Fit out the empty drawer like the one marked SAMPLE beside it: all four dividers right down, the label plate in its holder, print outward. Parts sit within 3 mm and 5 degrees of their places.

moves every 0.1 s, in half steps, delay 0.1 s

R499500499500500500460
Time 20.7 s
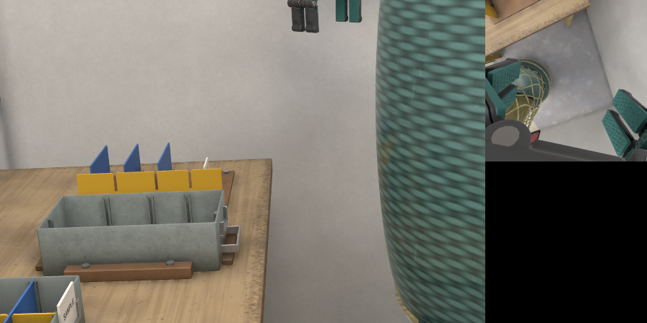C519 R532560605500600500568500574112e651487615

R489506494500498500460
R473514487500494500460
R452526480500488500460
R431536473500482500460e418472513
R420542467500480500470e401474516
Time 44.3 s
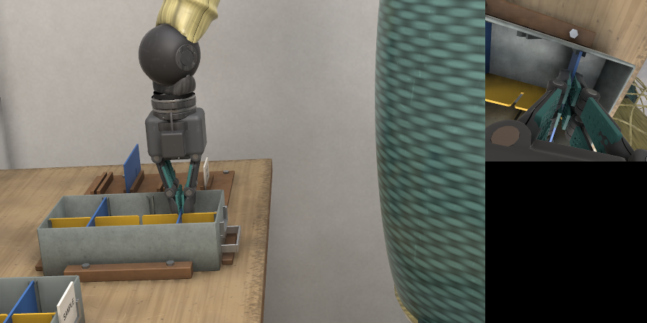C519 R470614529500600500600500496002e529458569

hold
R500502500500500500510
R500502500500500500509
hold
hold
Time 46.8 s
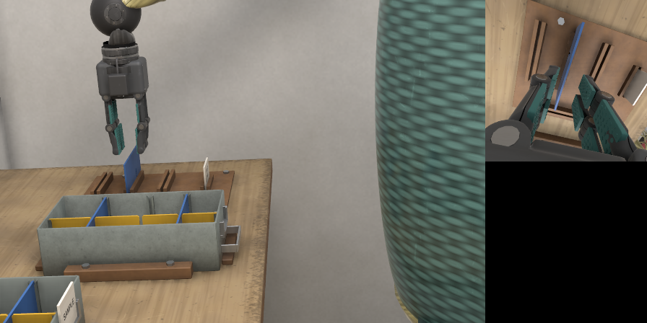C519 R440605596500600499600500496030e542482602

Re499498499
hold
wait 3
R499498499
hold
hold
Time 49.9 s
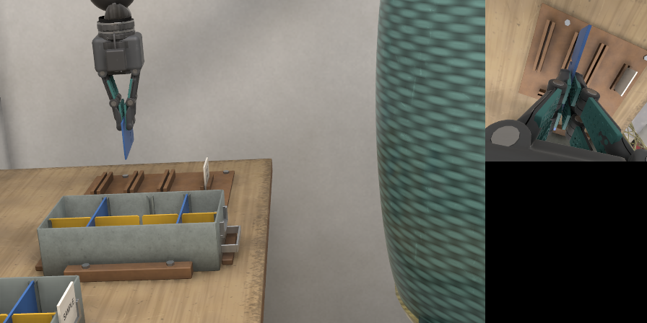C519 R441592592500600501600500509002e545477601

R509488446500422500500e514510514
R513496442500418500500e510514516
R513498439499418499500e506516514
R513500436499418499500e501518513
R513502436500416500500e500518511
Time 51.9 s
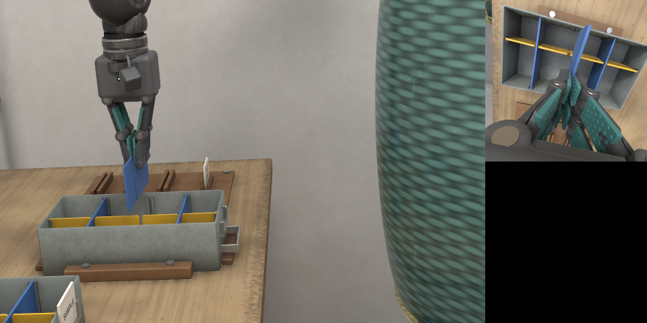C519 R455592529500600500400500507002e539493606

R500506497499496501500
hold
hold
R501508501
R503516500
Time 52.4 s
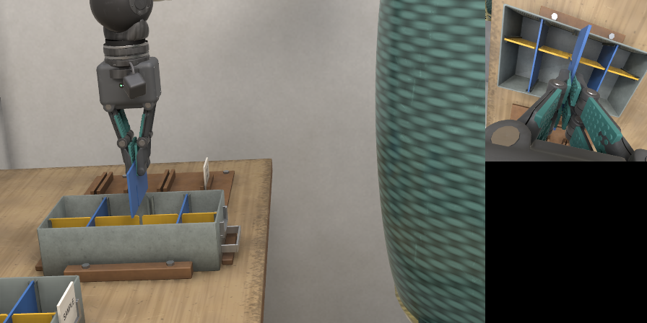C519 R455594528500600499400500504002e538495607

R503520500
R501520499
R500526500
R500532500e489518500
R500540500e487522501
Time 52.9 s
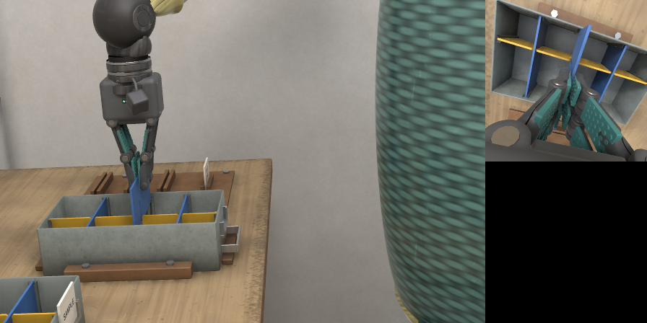C519 R455600529500600499400500504002e536497607

R500544500e486524500
R500544500e486526500
R500540500e486526500
R500530500e489520500
R501522499
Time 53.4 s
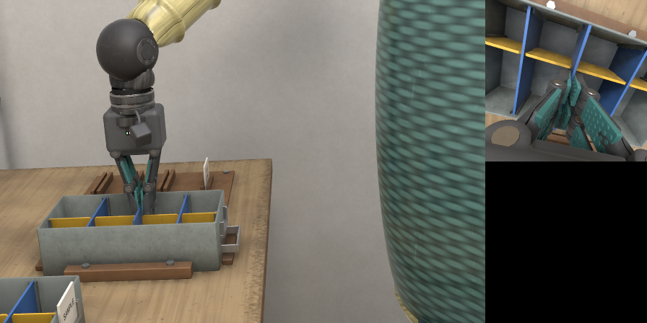C519 R455612529500600499400500504002e533503607

hold
R500502500
R500502500501500499500
hold
hold
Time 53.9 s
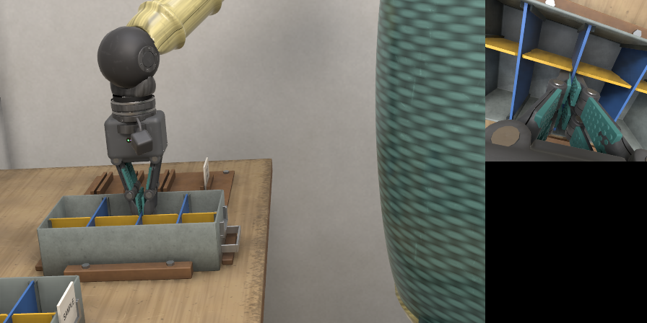C519 R455613529500600499400501505002e532505607

R500502500500500500510
R500502500500500500509
hold
hold
R499494499
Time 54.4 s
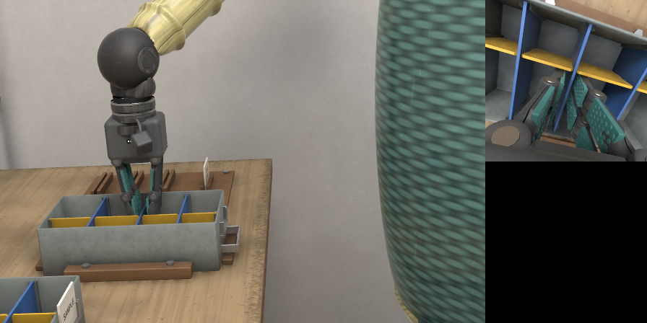C519 R455614529501600499400501505015e532505607

R499476499
R501456504500500500515
R510448527e537476514
R517452557e556484529
R523472584e570494540
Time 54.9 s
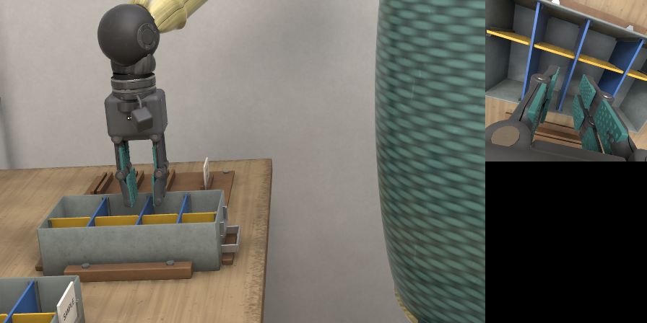C519 R456605533500600500400500504030e536500608

R526490598e575504544
R529500603e576510543
R529502603e575512539
R529502603e575512536
R529506603e570516532
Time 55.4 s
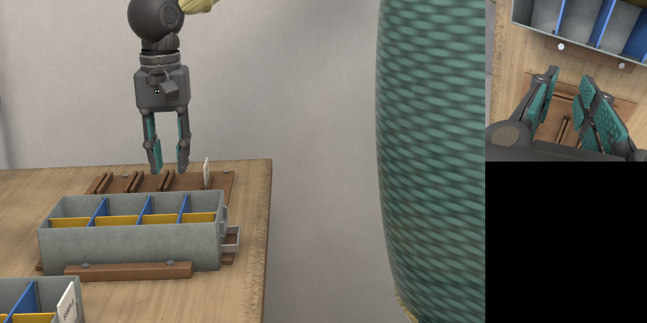C519 R464602560500600499400500504030e557501620

R529514601e568518529
R529520601e563520525
R528524599503500500500e559522523
R528526594e554524520
R522520574e539520514
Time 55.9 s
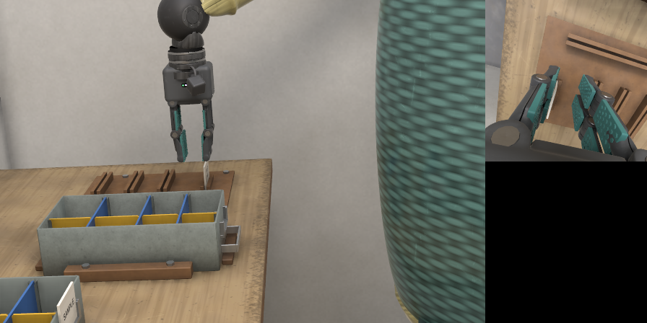C519 R471607588500600499400500504030e576507628

R515514550
R505506523
R500500506
hold
hold
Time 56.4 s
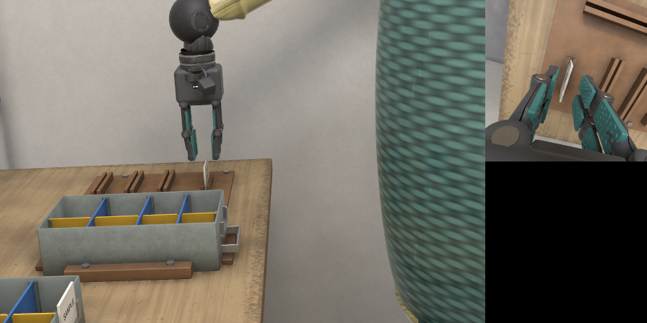C519 R474610598500600500400500504030e582510630

R500510500
R500520500
R500524500
R500520500
R501512499
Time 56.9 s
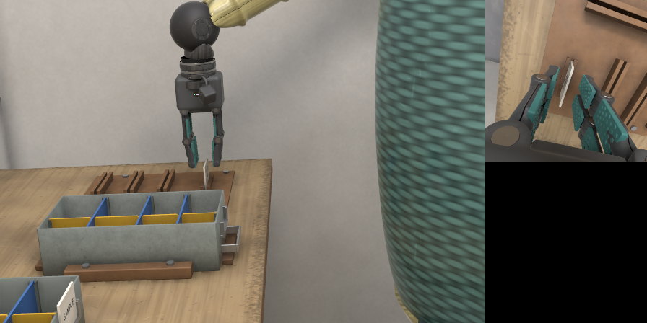C519 R474614598500600500400500504030e581511630

hold
hold
R499500499500500500470
hold
hold
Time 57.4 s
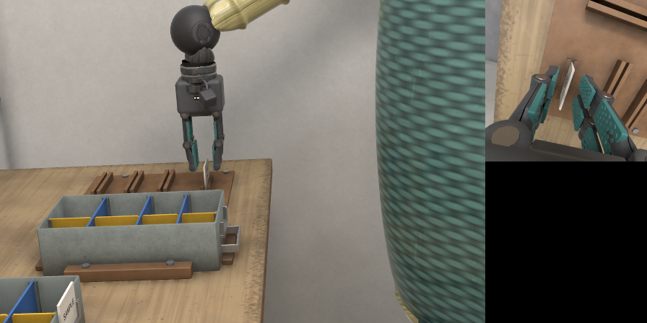C519 R474615598500600500400500504025e581511631

hold
hold
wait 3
R500478500e508494500
R500454500e511484497
R500428497e517470494
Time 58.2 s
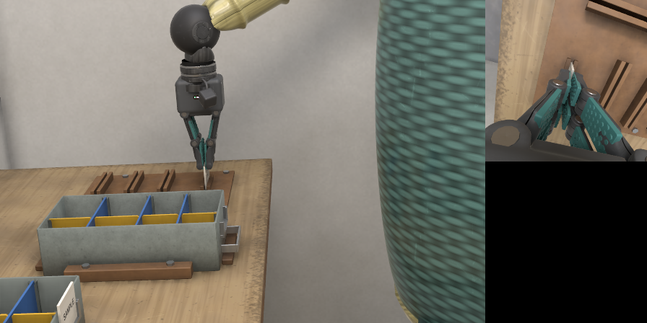C519 R474613598500600500400500504002e581511631

R500412489e517460492
R505418462499500499500e510460490
R508436434496500499500e500466489
R511466411494500500500e489476489
R514490400494500500500e483486491
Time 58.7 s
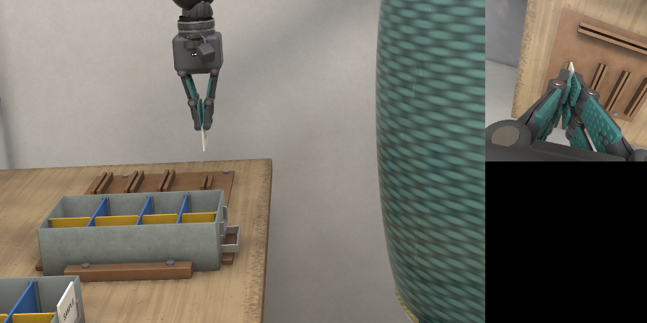C519 R475593590500600499400500504002e585502628

R515500398494500500500e475490491
R515500398493500499500e472490491
R515500395493500499500e468490490
R515500395494500500500e463490488
R514500397493500501500e461488486
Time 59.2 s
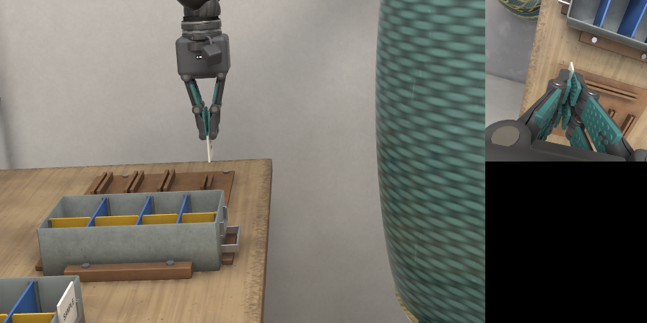C519 R480592563500600494400501504002e578498625

R514500397e456488484
R515500395494500500500e451492481
R514502400493500499500
R511510414494500500500
R509520435494500500500
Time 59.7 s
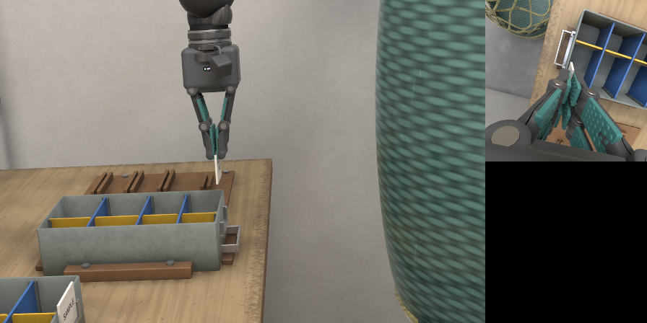C519 R484592535500599490400501504002e565494620

R506532463
R502536487e482520501
R501524499e493518504
hold
hold
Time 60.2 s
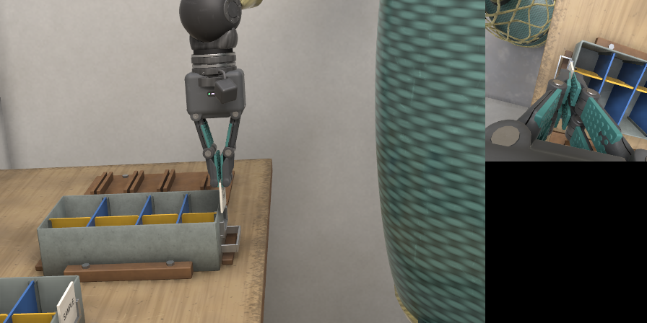C519 R485599526500599487400501504002e557496618

hold
R494502500
R490504501501500501500
R493508501
R497508500
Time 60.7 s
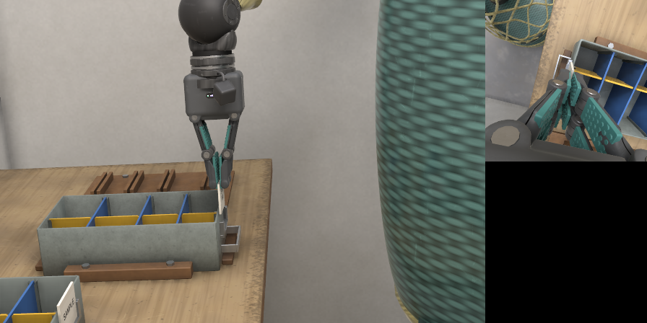C519 R484600526500599488400501504002e557496618

R500508500
R499506501
R500504503
R500500503
R500502500506500500500
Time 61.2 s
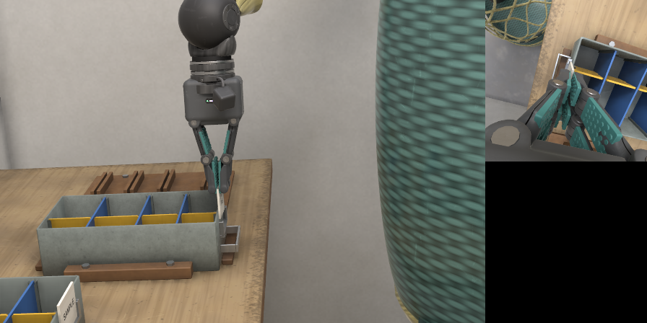C519 R484602526500599488400500505002e556497618

R499504496513500499500
R499506493518500499500
R499508490517500500500e462480473
R499512493
R500516497
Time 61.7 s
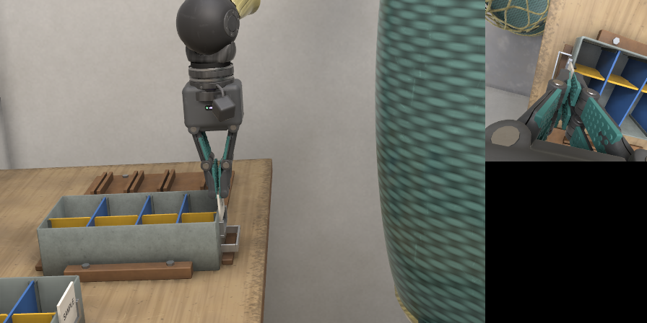C519 R484603525500600499400500504002e549492612

R501516499
R501514499
R501508499501500499500
hold
hold
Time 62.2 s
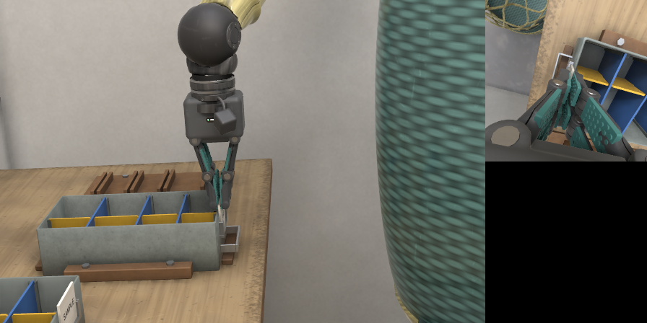C519 R484607525500600500400500505002e547493612

hold
R499500499500500500510
R499500499500500500509
hold
hold
hold
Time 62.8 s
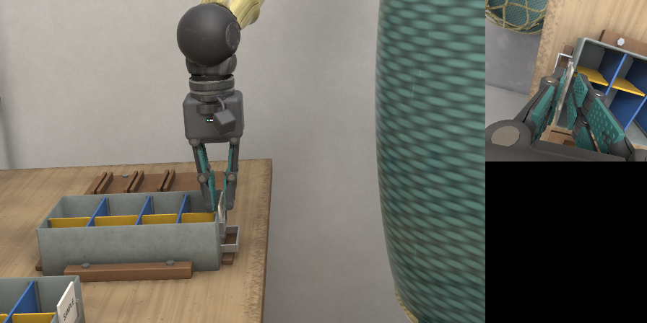C519 R484607525500600500400500505015e547493612

R500490500
R500476500500500500540
R494456500500500500540e517482500
R484440498500500500540e517476497
R473434501500500500540e513472493
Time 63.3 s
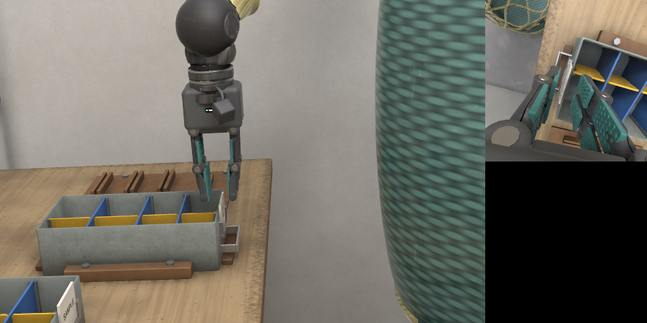C519 R484602525500600500400500504038e549491611

R465438501500500500540e507474490
R467448501500500500540e501482490
R475464500500500500518
R484480501
R494492500
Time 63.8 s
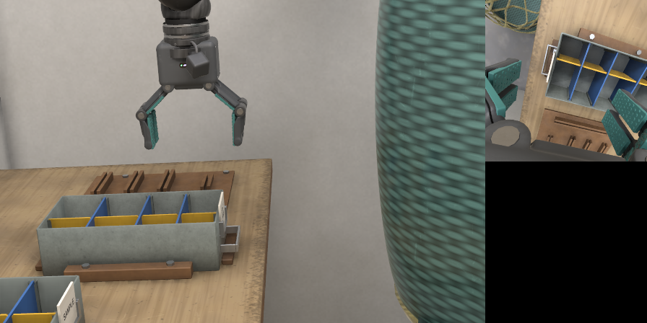C519 R476586525500600500400500504112e551485609

hold
hold
hold
hold
hold
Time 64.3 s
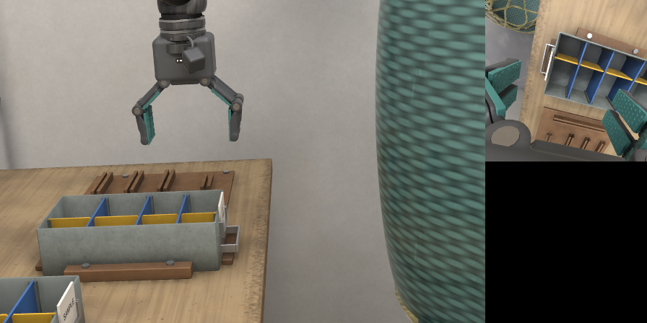C519 R476585525500600500400500504112e551484609

hold
hold
hold
hold
hold
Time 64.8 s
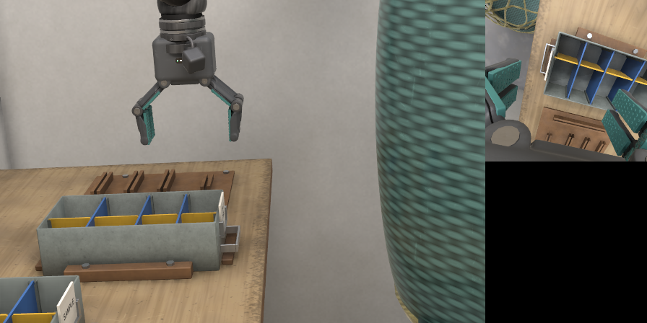C519 R476586525500600500400500504112e551484609

hold
hold
hold
hold
hold
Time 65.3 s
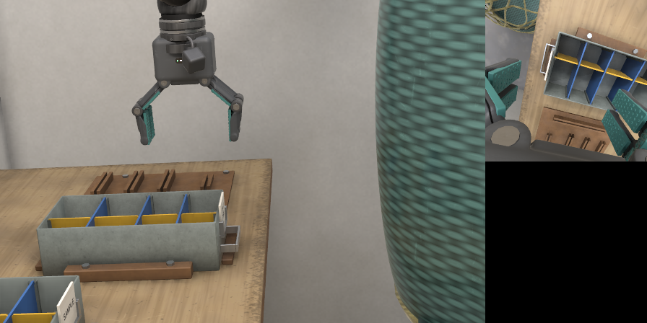C519 R476586525500600500400500504112e551484609

done
